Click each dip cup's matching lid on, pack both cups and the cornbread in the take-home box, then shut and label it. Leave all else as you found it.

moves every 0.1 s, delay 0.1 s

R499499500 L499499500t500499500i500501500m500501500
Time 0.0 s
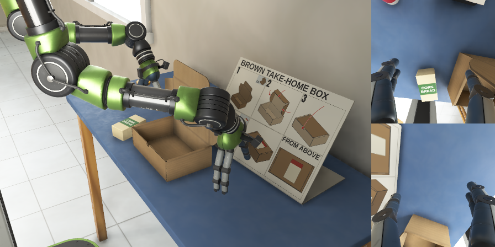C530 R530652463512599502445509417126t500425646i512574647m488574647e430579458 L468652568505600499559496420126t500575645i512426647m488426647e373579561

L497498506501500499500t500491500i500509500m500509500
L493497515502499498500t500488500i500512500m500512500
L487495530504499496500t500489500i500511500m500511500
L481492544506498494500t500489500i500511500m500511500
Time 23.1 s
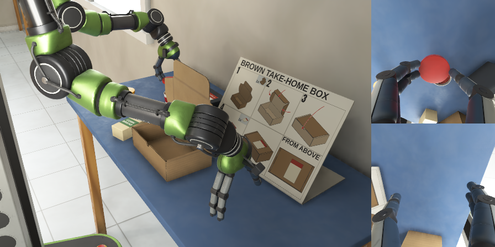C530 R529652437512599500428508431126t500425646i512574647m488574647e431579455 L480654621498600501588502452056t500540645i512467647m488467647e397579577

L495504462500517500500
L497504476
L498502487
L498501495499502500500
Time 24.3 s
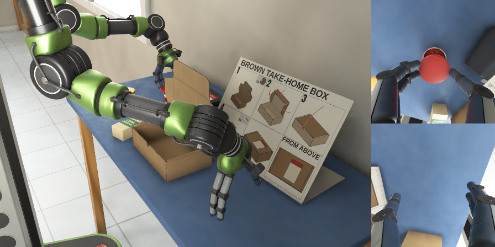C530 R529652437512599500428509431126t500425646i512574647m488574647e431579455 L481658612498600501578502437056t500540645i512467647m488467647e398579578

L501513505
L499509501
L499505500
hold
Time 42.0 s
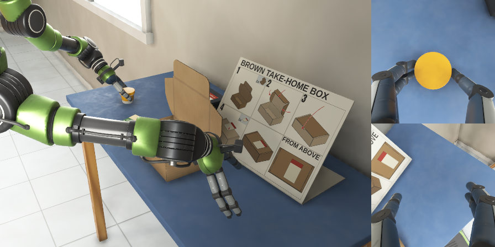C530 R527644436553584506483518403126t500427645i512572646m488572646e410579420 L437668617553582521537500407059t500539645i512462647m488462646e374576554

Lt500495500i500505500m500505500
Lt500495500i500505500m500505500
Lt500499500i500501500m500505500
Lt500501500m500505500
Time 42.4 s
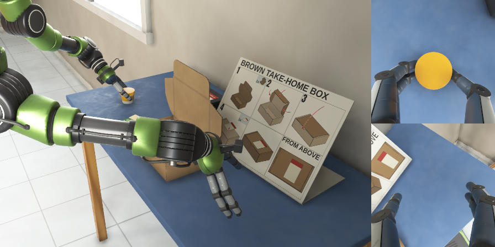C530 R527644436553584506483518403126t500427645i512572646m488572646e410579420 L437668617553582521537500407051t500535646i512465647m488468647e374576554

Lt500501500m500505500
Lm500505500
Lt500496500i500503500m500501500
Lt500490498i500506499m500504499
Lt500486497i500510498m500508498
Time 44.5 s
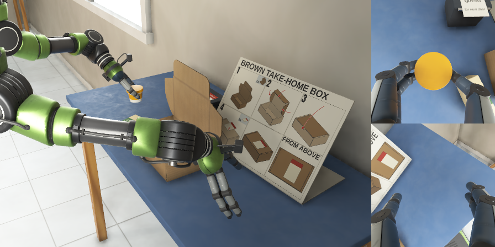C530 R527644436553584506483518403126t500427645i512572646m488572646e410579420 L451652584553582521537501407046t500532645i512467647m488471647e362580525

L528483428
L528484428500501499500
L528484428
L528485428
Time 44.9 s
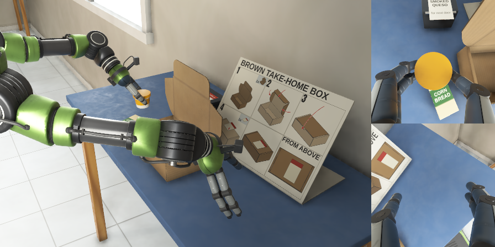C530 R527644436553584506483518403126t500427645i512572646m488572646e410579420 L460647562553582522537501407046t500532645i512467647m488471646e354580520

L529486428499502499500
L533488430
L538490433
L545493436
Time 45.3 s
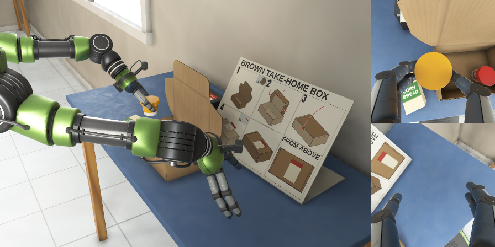C530 R527644436553584506483518403126t500427645i512572646m488572646e410579420 L470643540553582521536501407046t500532645i512467647m488471646e352580523

L550496440500500499500
L555500443
L556503447499499499500
L550512456
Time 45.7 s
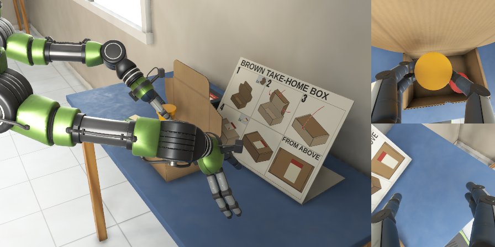C530 R527644436553584506483518403126t500427645i512572646m488572646e410579420 L486643523553582521536501407046t500532645i512467647m488471646e365580526

L539521466
L525531478
L513537488500500500500
L505541495
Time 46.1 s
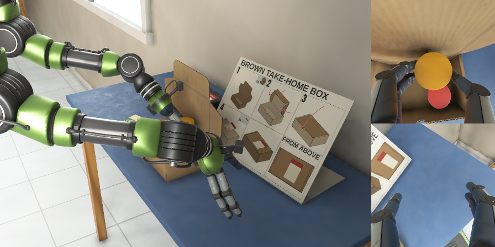C530 R527644436553584506483518403126t500427645i512572646m488572646e410579420 L497651513553582521537500407046t500532645i512467647m488471646e378579525

L501542499
L499540501
L499534501
L498523501
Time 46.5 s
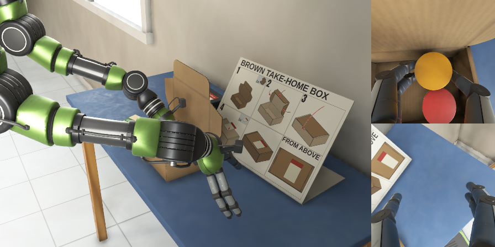C530 R527644436553584506483518403126t500427645i512572646m488572646e410579420 L497664513553582521537500407046t500532645i512467647m488471646e385578525

L499512501
hold
hold
hold
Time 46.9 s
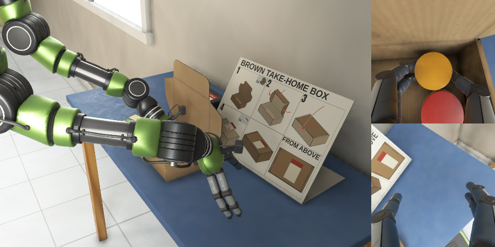C530 R527644436553584506483518403126t500427645i512572646m488572646e410579420 L497667513553582521537500407046t500532645i512467647m488471646e387578524

Lt500489498m500511497
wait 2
Lt500495499i500505499m500505499
Lt500499500i500500501m500500501
Lt500501500i500498500m500499500
Lt500502500i500497500m500497500
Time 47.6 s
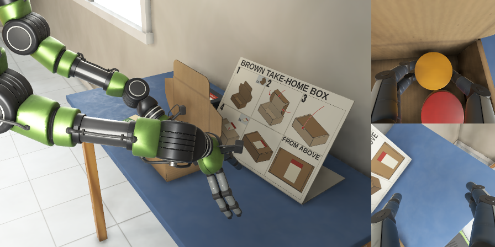C530 R527644436553584506483518403126t500427645i512572646m488572646e410579420 L497667513553582521537500407049t500534645i512465647m488470647e387578524

Lt500504500i500497500m500496500
Lt500508500i500493500m500489500
Lt500512500i500491500m500488500
Lt500508500i500494499
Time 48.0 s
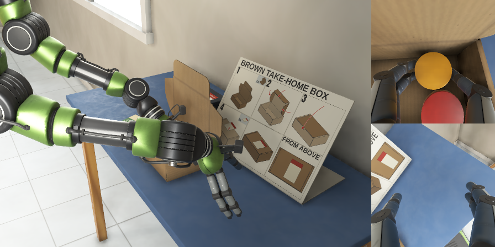C530 R527644436553584506483518403126t500427645i512572646m488572646e410579420 L497667513553582521537500407061t500539645i512460647m488463647e387578524

hold
hold
L499494500
L499484499
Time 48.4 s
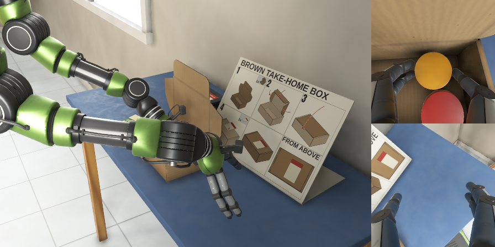C530 R527644436553584506483518403126t500427645i512572646m488572646e410579420 L497667513553582521537500407072t500545645i512456646m488457647e387578524

L496469502500499500500
L489456506500498500500
L476453514500495500500
L461459524499491500500
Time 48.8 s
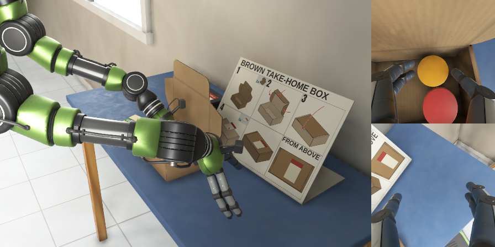C530 R527644436553584506483518403126t500427645i512572646m488572646e410579420 L496658514553582522538500407072t500545645i512456646m488456647e378579525

L448470532499488501500
L441479537499486501500
L438485539499485502500
L437489540499485502500
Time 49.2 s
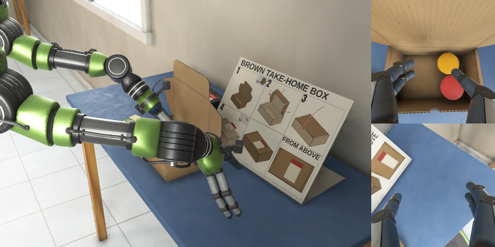C530 R527644436553584506483518403126t500427645i512572646m488572646e410579420 L481649523549583527548500412072t500545645i512456646m488456647e359580527

L437493540499485501500
L436498540500485501500
L437503539500485501500
L439507539500485501500
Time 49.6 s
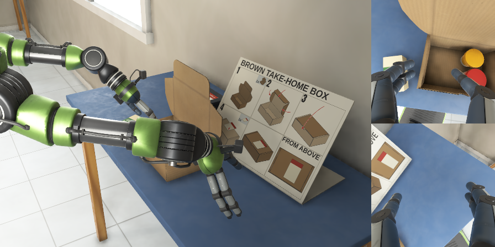C530 R527644436553584506483518403126t500427645i512572646m488572646e410579420 L462647536543584533561499421072t500545645i512456646m488456647e341578524

L445509534500486501500
L455509528500488501500
L469506519500491501500
L482504511
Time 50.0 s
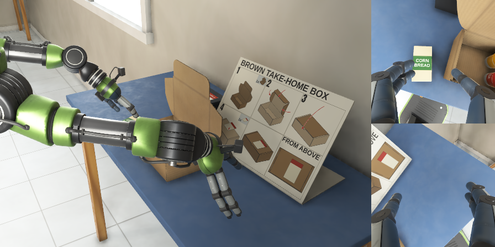C530 R527644436553584506483518403126t500427645i512572646m488572646e411579420 L446649546537585538572499431072t500545645i512456646m488456647e332574519

hold
hold
hold
hold
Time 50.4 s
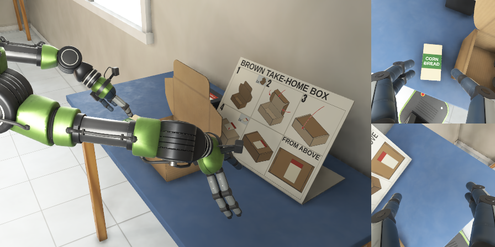C530 R527644436553584506483518403126t500427645i512572646m488572646e411579420 L443650548536585539574500433072t500545645i512456646m488456647e331574518

hold
hold
hold
L499499501
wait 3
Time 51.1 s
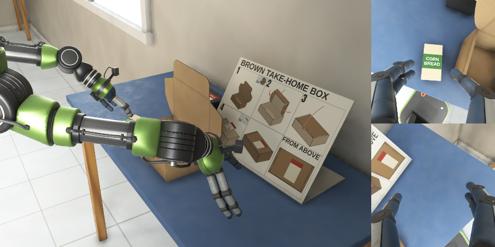C530 R527644436553584506483518403126t500427645i512572646m488572646e411579420 L443650548536585539574500433072t500545645i512456646m488456647e331574518

L501509503t500504501i500496501m500496500
L503519506t500505501m500495500
L506528508t500504500i500496500
L507531509501499500500
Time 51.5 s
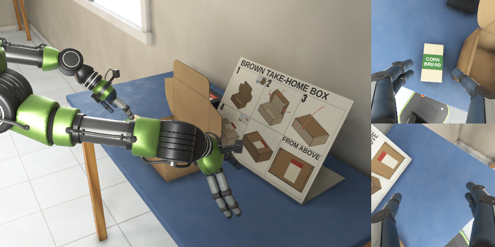C530 R527644436553584506483518403126t500427645i512572646m488572646e411579420 L443654550536585539574500433080t500550646i512452647m488452647e333575518

L508531509
L507529509m500499500
L506526509
L505522508
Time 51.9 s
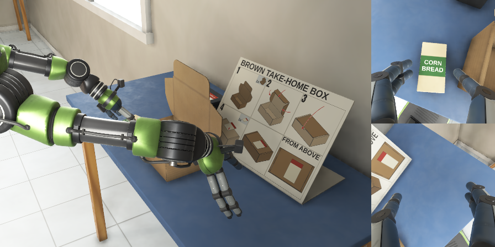C530 R527644436553584506483518403126t500427645i512572646m488572646e411579420 L446664553535585540575501434082t500550645i512451646m488451647e340577519

L503516505
hold
hold
hold
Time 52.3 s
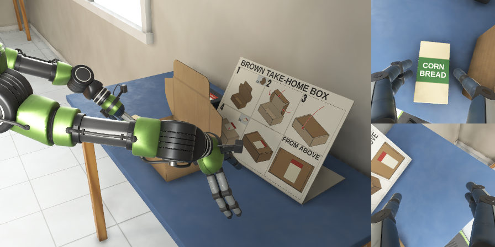C530 R527644436553584506483518403126t500427645i512572646m488572646e410579420 L447668554535585540575501433082t500550645i512451646m488451647e343578519

hold
Lt500495500i500504500m500504500
Li500505500
Lt500495500i500505500m500505500
Lt500495500i500505500m500505500
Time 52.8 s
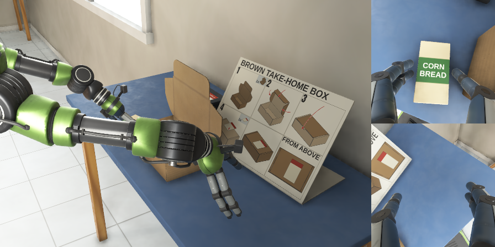C530 R527644436553584506483518403126t500427645i512572646m488572646e410579420 L447668554535585540575501434074t500546645i512455646m488455647e343578520

Lt500495500i500505500m500505500
Lt500495500i500505500m500505500
Lt500495500i500505500m500505500
Lt500495500i500505500m500505500
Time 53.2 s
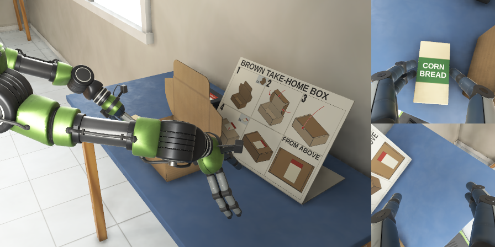C530 R527644436553584506483518403126t500427645i512572646m488572646e410579420 L447668554535585540575501434062t500540645i512461646m488460647e343578520

Lt500495500i500505500m500505500
Lt500495500i500505500m500505500
Lt500500501i500505500m500505500
Lt500498500i500502500m500502500
Lt500492498i500505499m500505499
Lt500485497i500508499m500508499
Li500509498m500509498
Lt500486497i500511498m500511498
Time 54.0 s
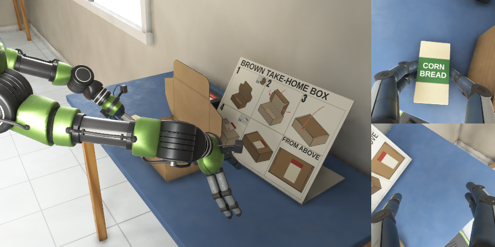C530 R527644436553584506483518403126t500427645i512572646m488572646e410579420 L447668554535585540575501434053t500535645i512465646m488465647e343578520

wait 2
L499489500
L500477499
L504461496500501500500
L510451491
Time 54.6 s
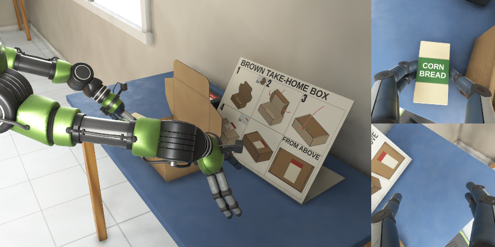C530 R527644436553584506483518403126t500427645i512572646m488572646e410579420 L447663553535585540575501433052t500535645i512465646m488465647e341577519

L520444484500502500500
L529445475
L539456464t500488498
L547471455
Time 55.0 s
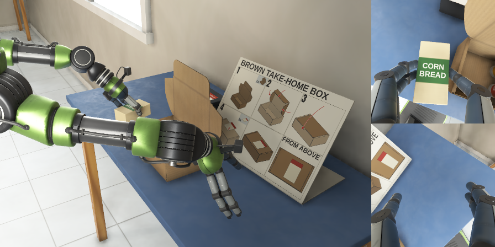C530 R527644436553584506483518403126t500427645i512572646m488572646e410579420 L455647547536585540573501432052t500535645i512465646m488465647e340577522

L553485450
L555495450499501499500
L550507456
L540518465
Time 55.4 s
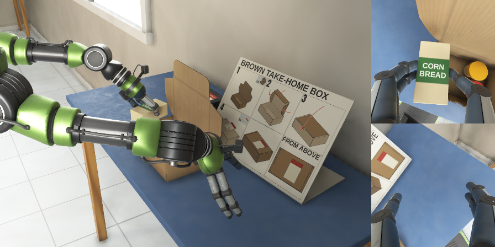C530 R527644436553584506483518403126t500427645i512572646m488572646e410579420 L472644533536585539573501432053t500535645i512465646m488465647e354580527

L526529477
L514536487
L505541494
L501542498
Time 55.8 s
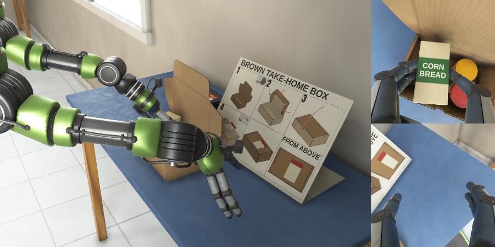C530 R527644436553584506483518403126t500427645i512572646m488572646e410579420 L479654527536585539573500432053t500535645i512465646m488465647e364580526

L499540500
L498535500
L499523500
hold
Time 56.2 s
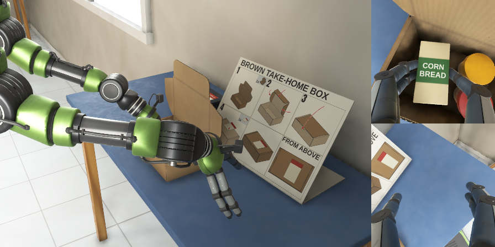C530 R527644436553584506483518403126t500427645i512572646m488572646e410579420 L479666527536585539573500431053t500535645i512465646m488465647e369580526

L499504500
hold
hold
hold
Lt500494499i500505499m500505499
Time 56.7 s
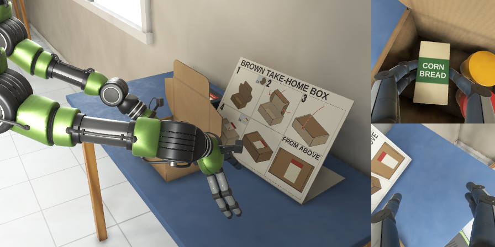C530 R527644436553584506483518403126t500427645i512572646m488572646e410579420 L479667527536585539573500431055t500536645i512464646m488464647e369580526

Lt500499500i500501500m500501500
Lt500501500i500498500m500498500
Lt500503500i500497500m500497500
Lt500503500i500496500m500496500
Lt500505500i500496500m500496500
hold
Li500499500
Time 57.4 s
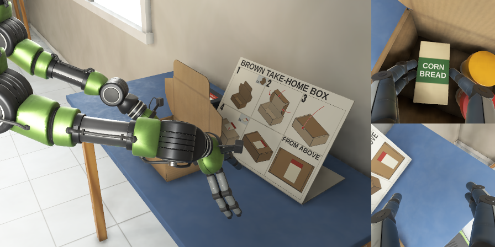C530 R527644436553584506483518403126t500427645i512572646m488572646e410579420 L479667527536585539573500431064t500541645i512460646m488460647e369580526

L499494500t500501500
L499484500
L499469500502502500500
L499455500504504501500
L498454501505505501500
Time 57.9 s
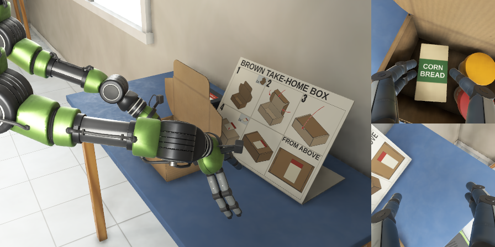C530 R527644436553584506483518403126t500427645i512572646m488572646e410579420 L479662527537584539572501431065t500542645i512460646m488459647e366580526

L499467501
hold
hold
hold
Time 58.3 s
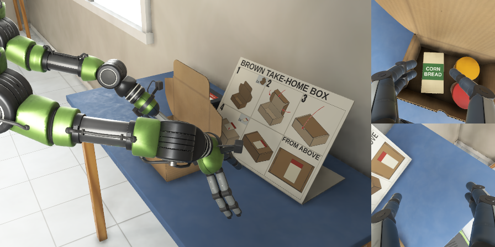C530 R527644436553584506483518403126t500427645i512572646m488572646e410579420 L479652527538583541569504428065t500542645i512460646m488459647e363580527

hold
L499499500
R500498504500498498500 L499495500503503500500t500495500i500505500m500505500
R503497511499495496500 L499488501508508501500
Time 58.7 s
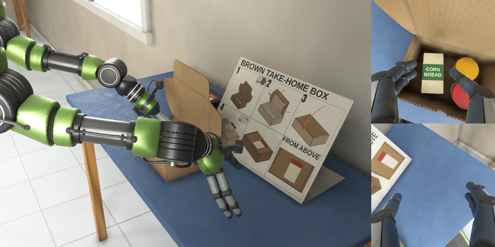C530 R527644436553584506483518403126t500427645i512572646m488572646e410579420 L479652527538583541569504428065t500541645i512460646m488459647e363580527

R506495521498491493500 L500481502513513502500t500495500i500505500m500505500
R511493531497487489500 L501476503516516502500t500495500i500505500m500505500
R513491540496483486500 L500475503518518502500t500498500i500502500m500502500
R515490544495481484500 L500475502518518502500t500494499i500505499m500505499
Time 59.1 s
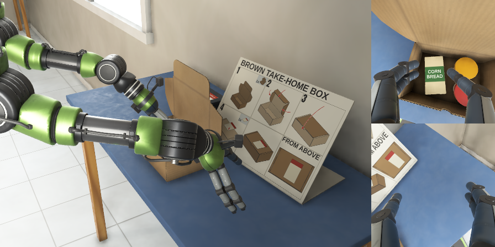C530 R530643442559580510493517402126t500427645i512572646m488572646e412579421 L480646528542578546559515421053t500535645i512466647m488465647e362580527

R516490547495480483500 L499474501518518503500t500498500i500501500m500502500
R517489547495479483500 L499474501518518503500t500494499i500505499m500505499
R517489547496479483500 L499473500518519503500t500501501i500500501m500500501
R516489546496479483500 L499474499518519503500
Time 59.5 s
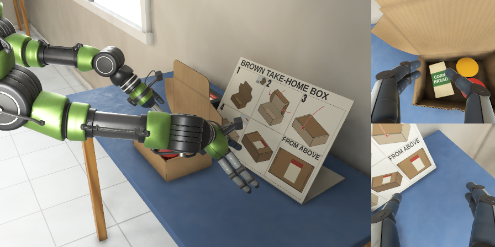C530 R535640457569570519517510402126t500427645i512572646m488572646e418578423 L480638528549570552542532415045t500531645i512469646m488469646e360580527

R514490542496481485500 L498473498518519503500
R512492534497485487500 L497473497518518502500
R508494524498489491500 L497473497518518502500
L497473496518518502500
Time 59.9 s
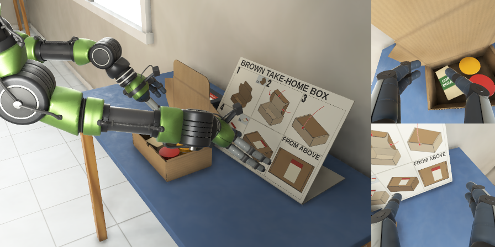C530 R540637469575559530536502407126t500427645i512572646m488572646e424576425 L480630528558561553524550417048t500533646i512468647m488468647e358580528

L498473497518518503500
L498474497518519503500
L500476498518519503500
L501478498518519503500
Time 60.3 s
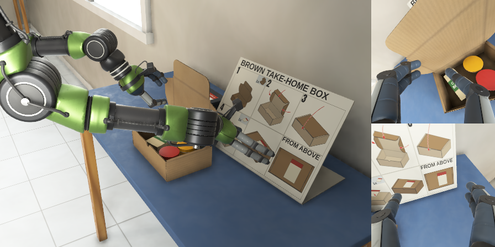C530 R541636472575557533540500408126t500427645i512572646m488572646e425576425 L480622527567553552506566425048t500533646i512468647m488468647e356580528

L503479500518518502500
L505481501519518502500
L507482503519518502500
L508484504519518502500
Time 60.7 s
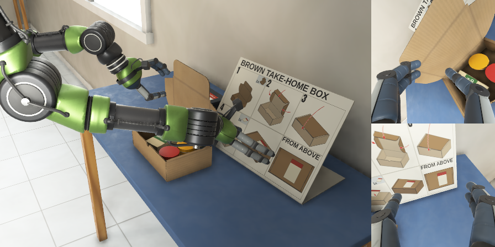C530 R541636472575557533540500408126t500427645i512572646m488572646e425576425 L481615526576545547491579439048t500533646i512468647m488468647e356580528

L510486505518518502500
L511488506518518502500
L513489506518517502500
L514491507518517502500
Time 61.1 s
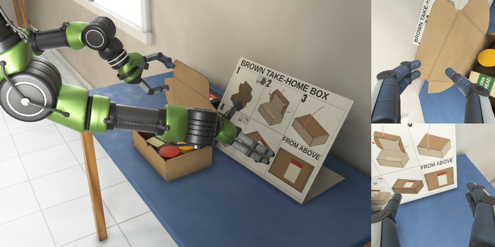C530 R541636472575557533540500408126t500427645i512572646m488572646e425576425 L485611528584538540479589459048t500533646i512468647m488468647e357580528

L514492507517515502500
L512494506514513502500
L508495505510509501500
hold
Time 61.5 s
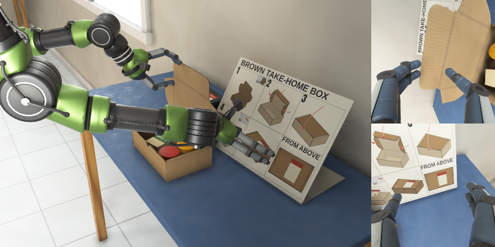C530 R541636472575557533540500408126t500427645i512572646m488572646e425576425 L489609530588534532472594479048t500533646i512468647m488468647e360580527

hold
hold
hold
hold
R497500504 L503501503t500502500i500498500m500498500
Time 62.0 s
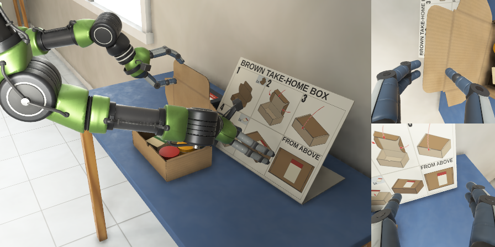C530 R541636472575557533540500408126t500427645i512572646m488572646e425576425 L490608530589533530471594483048t500533646i512468647m488468647e360580527

R494499509 L508502506501500499500
R492499512 L514503509501500498500
R492499512 L517505511502500496500
L514515510505499491500
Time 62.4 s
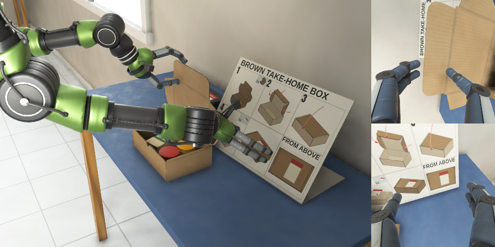C530 R539636475575557533540500408126t500427645i512572646m488572646e424576426 L494609532590531531472595484051t500535646i512466647m488466647e362580527

L509527507509499485500
R498499502 L504533504512500481500
L501533501513500479500
L498534501514501478500i500506499m500503499
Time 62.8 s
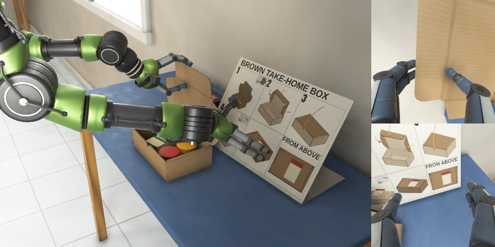C530 R538636476575557533540500408126t500427645i512572646m488572646e423576426 L497616534593512534490599494058t500534645i512457647m488460648e362580527

L497537500513501479500t500497500i500506499
L495541497510502485500t500491498i500515498m500515498
L493539494506502490500t500483495i500520497m500520497
L490535493t500482494i500521497m500521496
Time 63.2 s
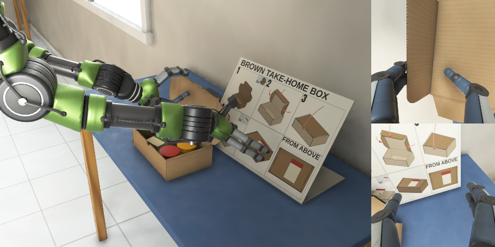C530 R539636476575557533540500408126t500427645i512572646m488572646e424576426 L496626534594490534508599506044t500525644i512463646m488465646e364580526

L489528493t500510502i500504501m500501501
L488520494t500517504
L491510496
L491496497499500502500
